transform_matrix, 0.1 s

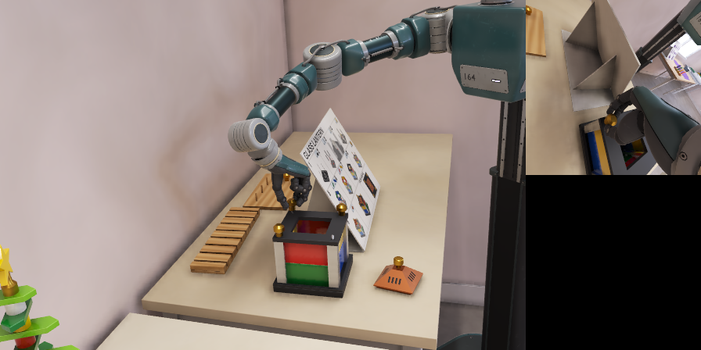R 577 -142 165, 0 1 -100, -100 -1 0, 17, tips 14 30 124, 23 62 125, 6 62 125, -10 43 56, -22 41 51. Base. Camera 1222 891 714, -45 -81 -36, -85 51 -9
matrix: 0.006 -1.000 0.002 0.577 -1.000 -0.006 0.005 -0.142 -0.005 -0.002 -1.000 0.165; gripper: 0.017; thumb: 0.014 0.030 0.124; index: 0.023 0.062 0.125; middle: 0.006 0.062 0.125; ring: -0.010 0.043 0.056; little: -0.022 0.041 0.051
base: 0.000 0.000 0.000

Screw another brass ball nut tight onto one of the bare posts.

matrix: 0.005 -1.000 0.002 0.575 -1.000 -0.005 0.004 -0.142 -0.004 -0.002 -1.000 0.165; gripper: 0.002; thumb: 0.017 0.045 0.120; index: 0.022 0.053 0.123; middle: 0.005 0.054 0.122; ring: -0.010 0.042 0.056; little: -0.021 0.041 0.051
base: 0.000 0.000 -0.001
